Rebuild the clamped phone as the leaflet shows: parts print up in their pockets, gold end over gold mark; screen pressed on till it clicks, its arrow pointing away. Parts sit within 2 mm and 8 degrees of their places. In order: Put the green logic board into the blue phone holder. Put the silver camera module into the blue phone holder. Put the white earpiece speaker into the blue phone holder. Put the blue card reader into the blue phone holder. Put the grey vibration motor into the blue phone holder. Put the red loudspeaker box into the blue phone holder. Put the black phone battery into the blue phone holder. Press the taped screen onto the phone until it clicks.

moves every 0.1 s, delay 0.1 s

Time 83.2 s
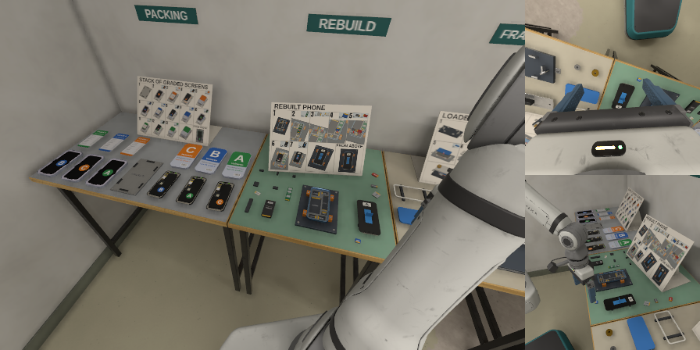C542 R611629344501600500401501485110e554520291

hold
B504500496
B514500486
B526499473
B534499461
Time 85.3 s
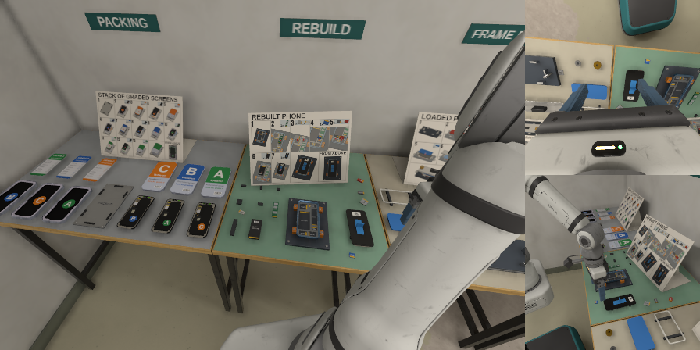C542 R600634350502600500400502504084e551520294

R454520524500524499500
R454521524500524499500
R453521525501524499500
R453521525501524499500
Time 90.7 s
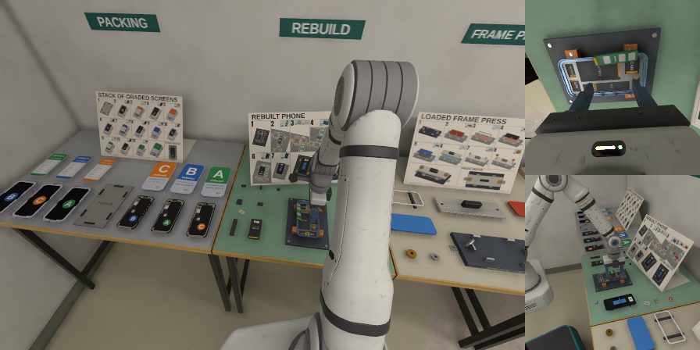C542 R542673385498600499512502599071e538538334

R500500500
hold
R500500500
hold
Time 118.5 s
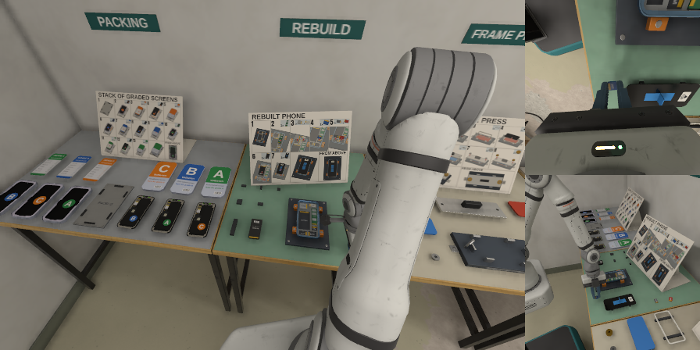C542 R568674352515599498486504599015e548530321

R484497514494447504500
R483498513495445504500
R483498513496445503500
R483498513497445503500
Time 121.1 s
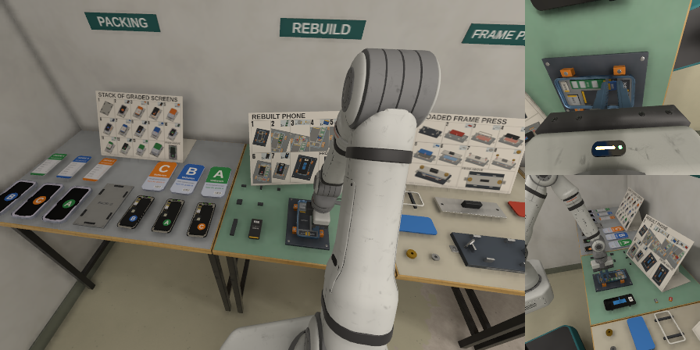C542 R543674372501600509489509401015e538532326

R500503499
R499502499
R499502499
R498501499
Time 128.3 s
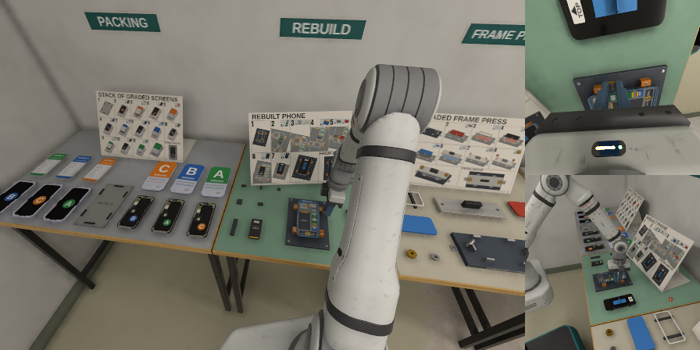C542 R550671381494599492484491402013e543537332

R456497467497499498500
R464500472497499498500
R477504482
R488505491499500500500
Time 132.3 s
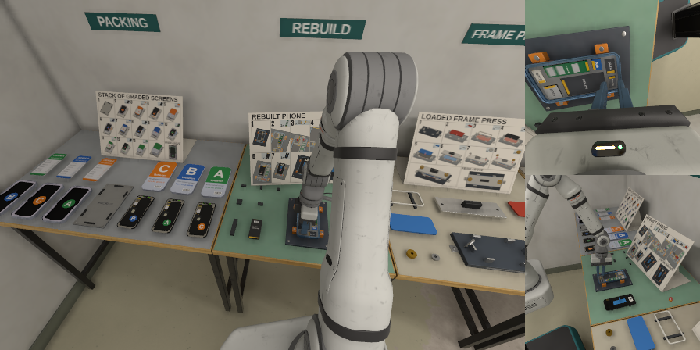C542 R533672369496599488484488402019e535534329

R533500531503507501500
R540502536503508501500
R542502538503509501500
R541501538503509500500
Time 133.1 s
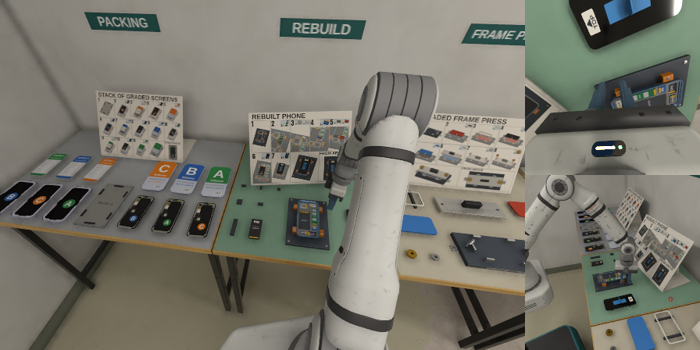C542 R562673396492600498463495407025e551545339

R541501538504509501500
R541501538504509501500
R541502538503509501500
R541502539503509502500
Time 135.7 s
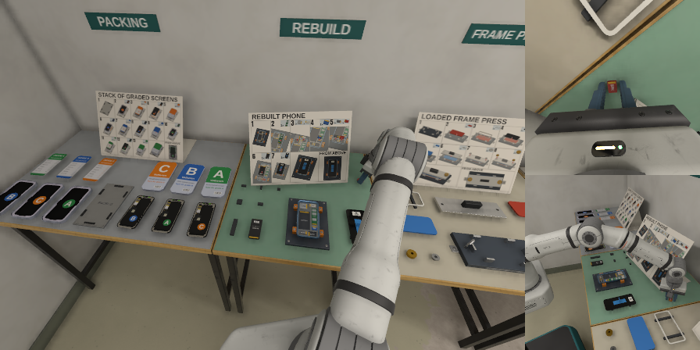C542 R603682438487598511435500424025e574585355

hold
R500498500
R500492500
R498484497499503500500
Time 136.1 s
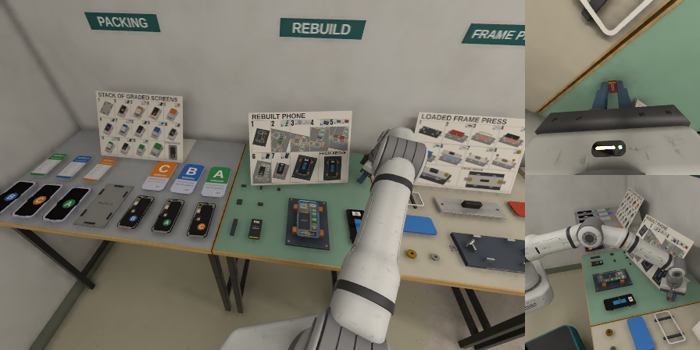C542 R603681438487598511435500424016e574585355

R487481486497515500500
R475482473494527501500
R466488464492536502500
R463494460491540502500
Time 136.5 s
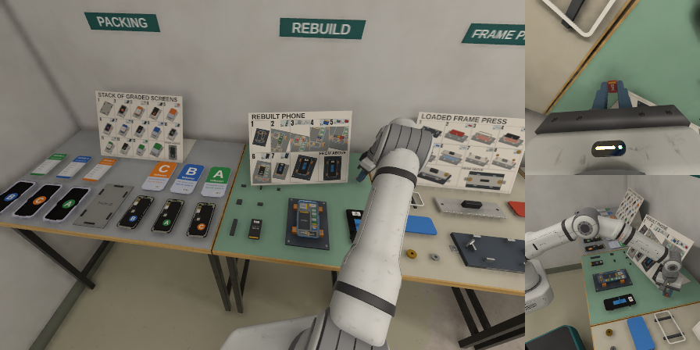C542 R597674430489599510417496445016e569568350

R462497459491542501500
R462496459491543500500
R461497459492543500500
R461498458492542500500
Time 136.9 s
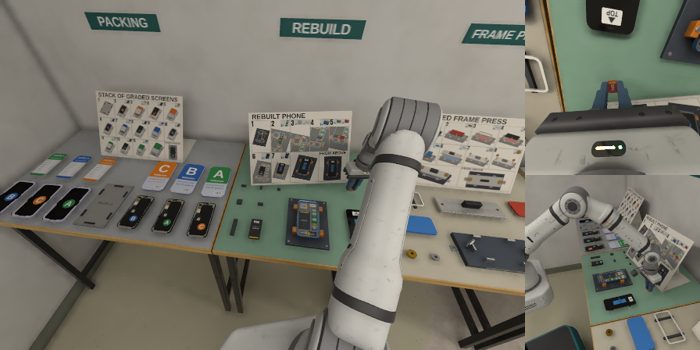C542 R581673412492600504400492505016e559553343

R461497458492543499500
R462496459493543498500
R462497459493543497500
R462498459493543497500
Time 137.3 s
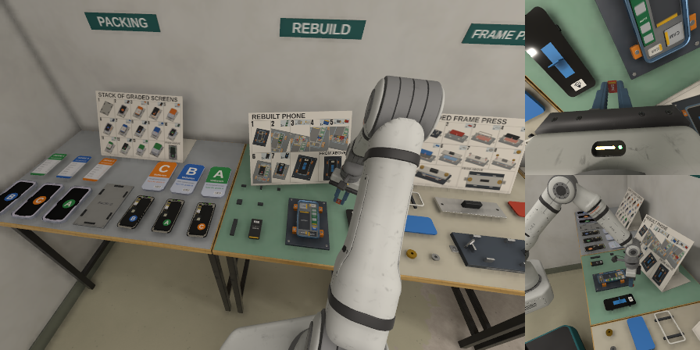C542 R565672394495600498422497563016e550542336

R461497459494543497500
R462497459495543496500
R463497460495542495500
R465499463495539495500
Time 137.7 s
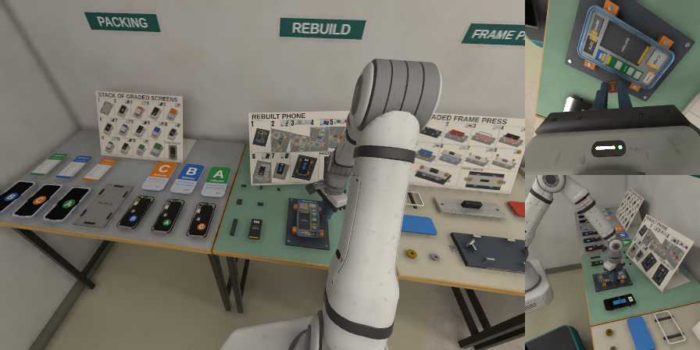C542 R549671377498600493474506596016e541535329

R475502473496528496500
R485505484498517498500
R494505493499508500500
hold
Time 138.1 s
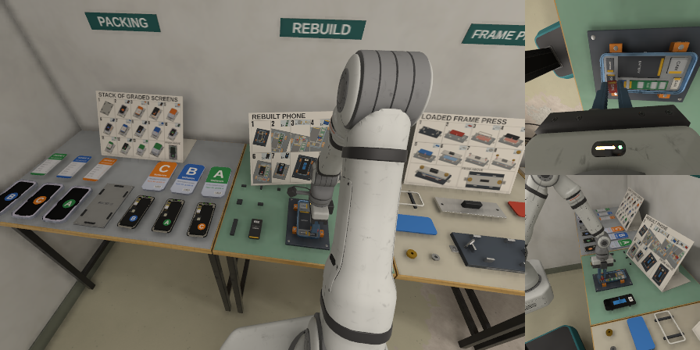C542 R539672366500599489510511599016e536533328

hold
hold
hold
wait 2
R499503499500500499500
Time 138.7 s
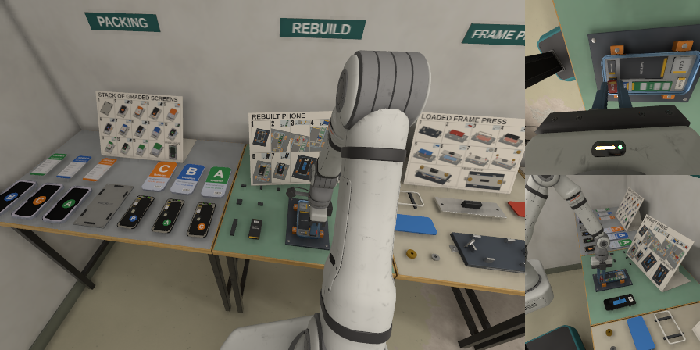C542 R539672366499599489511511599016e536533328

R499506499501500498500
R499506499
R500505500
R501503501
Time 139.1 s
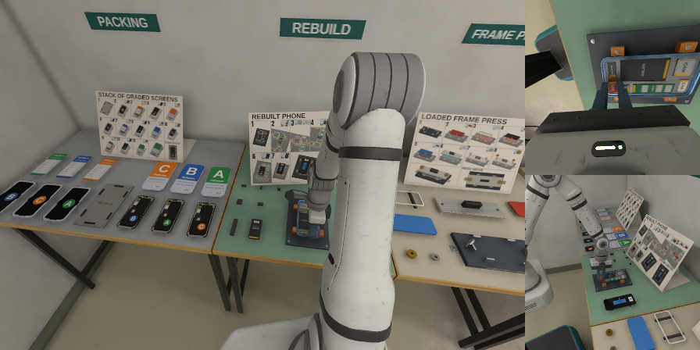C542 R539675366501599490511510599016e536534329

R501502501
R501501501
R502501501
hold
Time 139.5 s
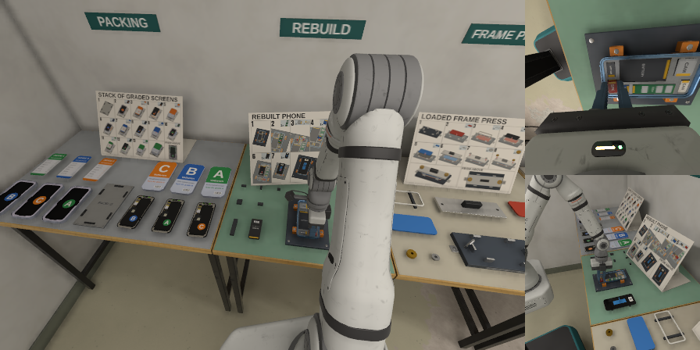C542 R539675366501599490511510599016e536535330

hold
hold
R500501500500500500510
R500501500500500500505
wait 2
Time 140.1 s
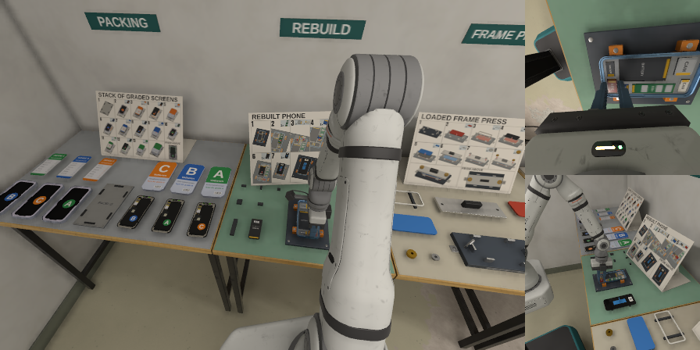C542 R540676366501599490511510599021e536535330

R500498500
R500494500
R500492500
R500493500
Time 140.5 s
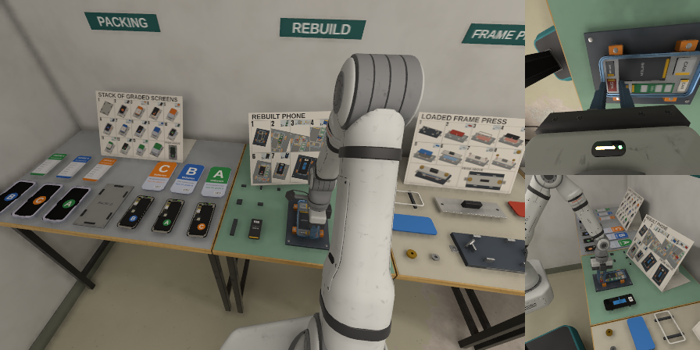C542 R540674366501599490511510599021e536534329

R500495500
hold
hold
hold
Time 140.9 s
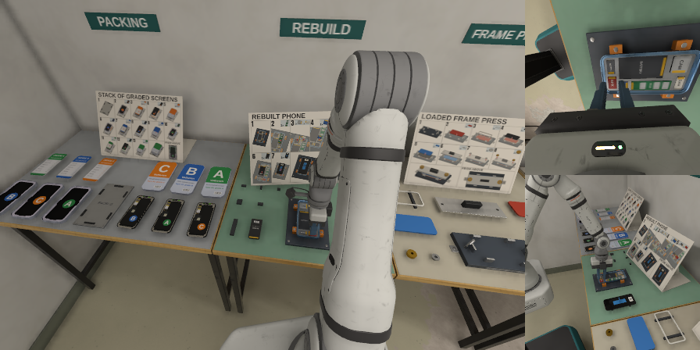C542 R540673367501599490511510599021e536533328

R493498501500500500540
R484497502501500499540
R469498505502500498540
R455500507502500498540
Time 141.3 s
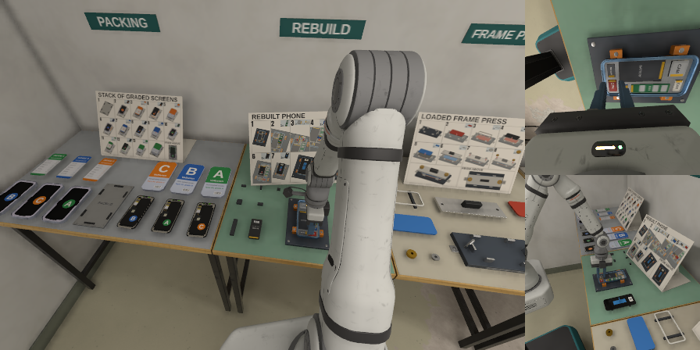C542 R535672367502600491511509599029e532533327

R446501509502500498540
R444502509503501498540
R444502508503501498536
R444501509503500498500
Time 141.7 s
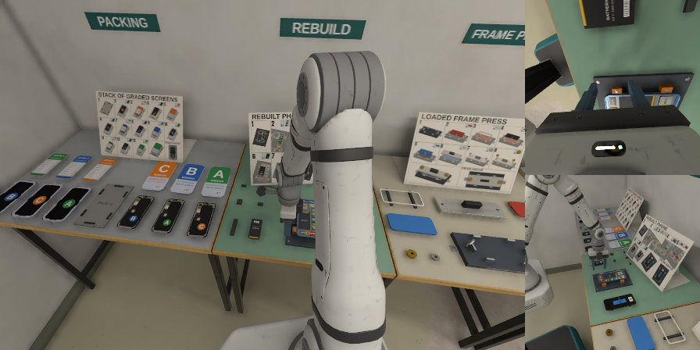C542 R513672370505600494512505599065e518534328

R445502509503500498500
R449503508503501498500
R463505506
R478506503501500500500
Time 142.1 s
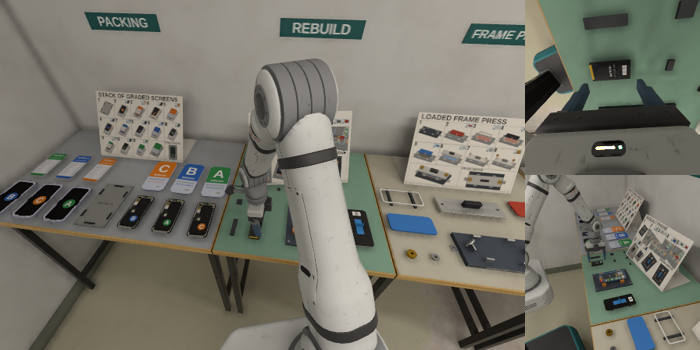C542 R490673373509600498513500599088e505538329

R491505501
hold
R500500500
hold
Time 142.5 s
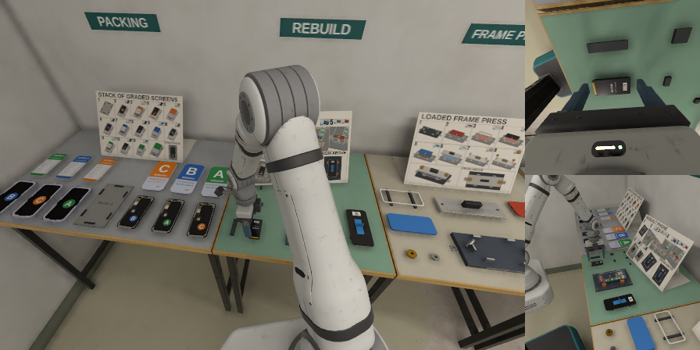C542 R486675374508600499513500599088e503539329

hold
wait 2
R500506498
R500511497501500500500
R499512498
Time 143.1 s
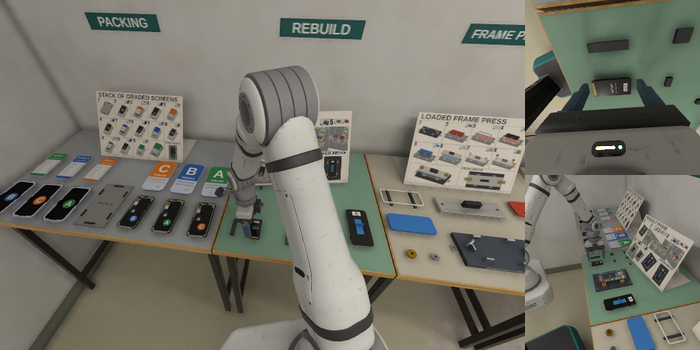C542 R487678373508600499513500599088e503540331

R499509500
R500505500
hold
hold
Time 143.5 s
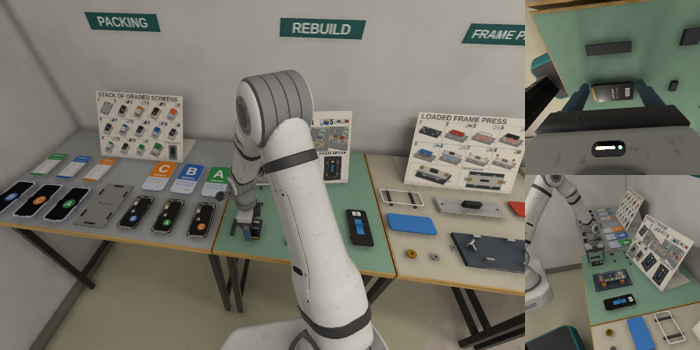C542 R486680373508600500513499599088e502542332

hold
R500500500500500500489
hold
hold
hold
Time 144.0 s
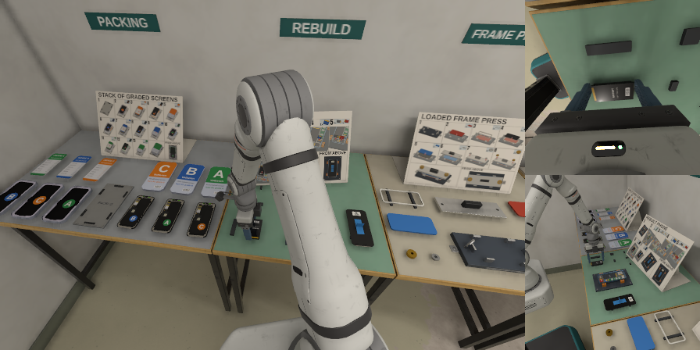C542 R486680373508600500513499599080e502542332

R500498500
R500492500500499500500
R503485500500495500500
R512485501499479501500
R522488502497463501500
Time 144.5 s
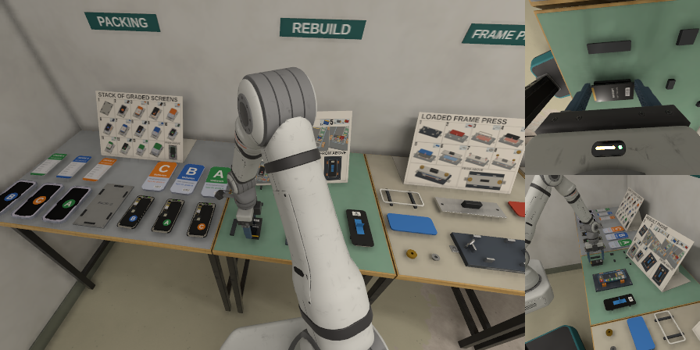C542 R487676373508600500506499600080e505538329

R528493503496453501500
R530496504497449501500
R530497503497447501500
R530497503497447501500
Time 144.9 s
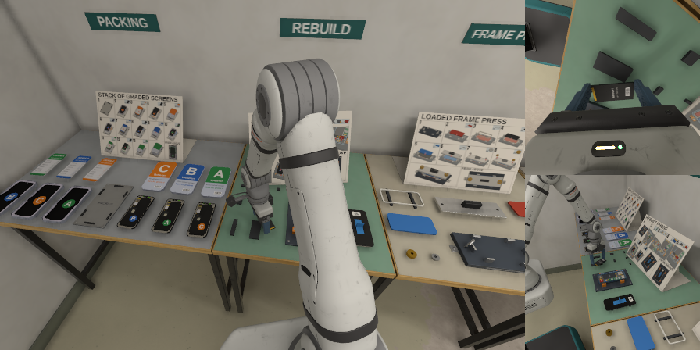C542 R499673375506600501441503581080e512536329

R530497503497448501500
R530498503497448501500
R530498503498447501500
R530498503498447501500
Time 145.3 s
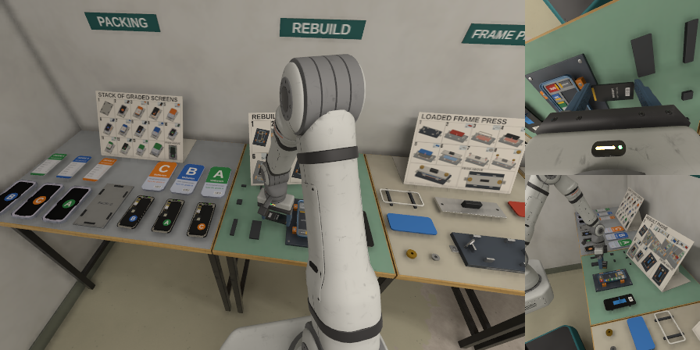C542 R510672376505600501404504527080e518535329

R530497503499447501500
R530497504499447500500
R530497503499448500500
R530498503499448500500
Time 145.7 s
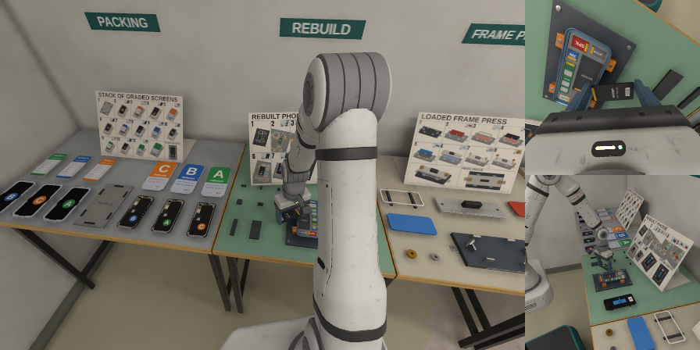C542 R524671378502600501418503443080e528534329

R530498503500449501500
R527499503500452501500
R520502502500465500500
R512505501500479499500
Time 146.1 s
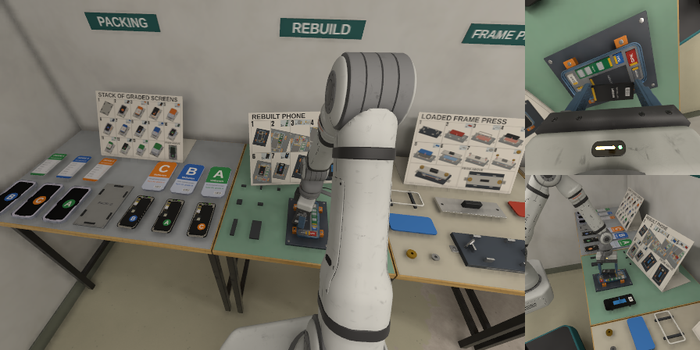C542 R535671379500600502468502405080e534534329

R505504501500490499500
hold
hold
R500500499
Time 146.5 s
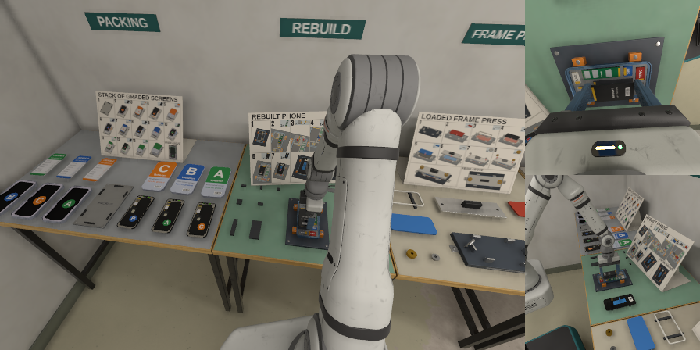C542 R538672380501600502487502401080e535535330

hold
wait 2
R501503501501500501500
R501506501501500502500
R501507500
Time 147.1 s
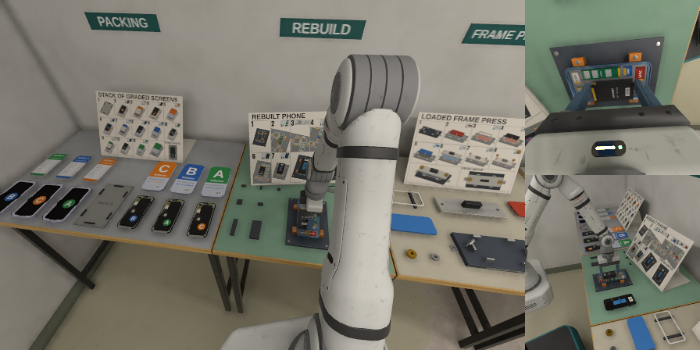C542 R539673380500600502487502401080e536536331

R500505500
R499503500
R499502499
R499501499
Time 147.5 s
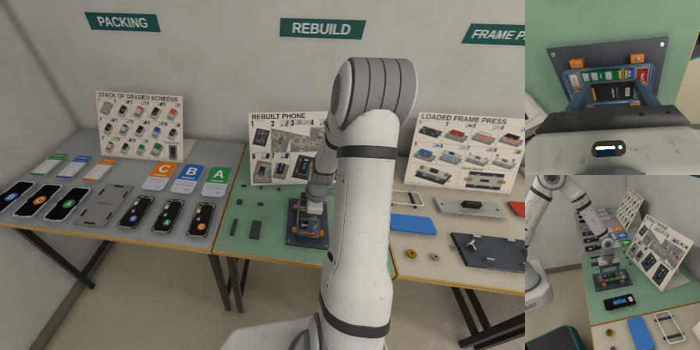C542 R539675380499600503487502401080e536537332

R499501498
hold
hold
hold
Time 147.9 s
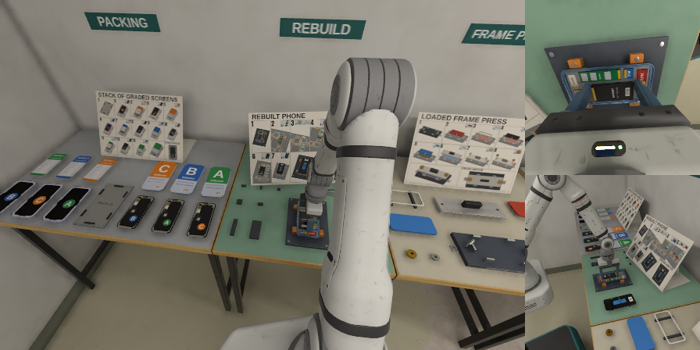C542 R538676380499600503487503401080e536537332

R499500499500500500505
hold
hold
hold
R500498501
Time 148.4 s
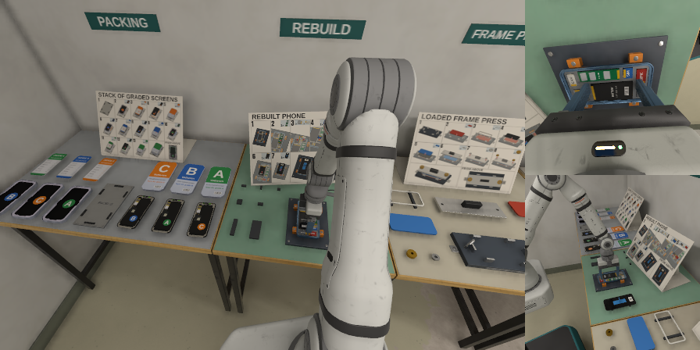C542 R538676379499600503487503401085e536537332

R500495501
R500493500
R500493499
R500494500
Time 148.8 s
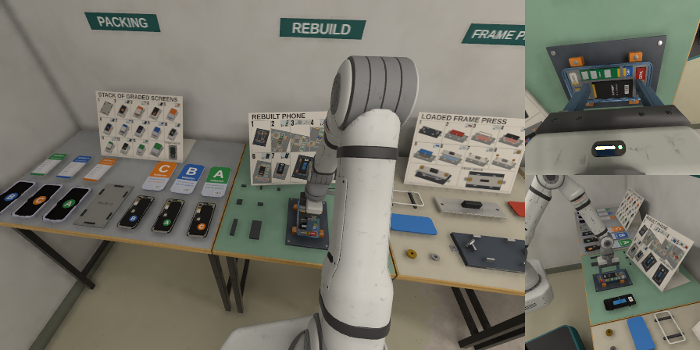C542 R538674380499600503487503401085e536536331

hold
hold
hold
R494500501499500500460
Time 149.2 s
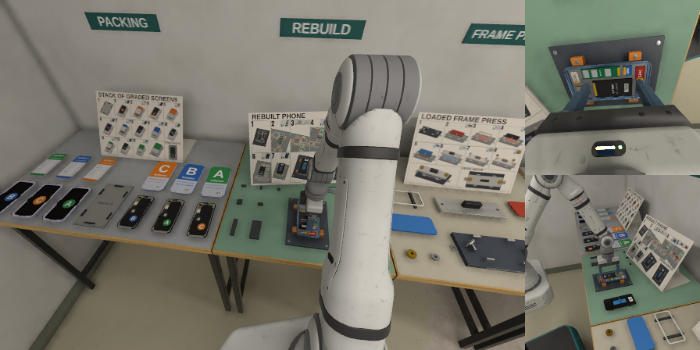C542 R538673380499600503487503401085e536535330

R487501502499500500460
R483501503498500499460
R484500503498500499460
R490500503499500500460
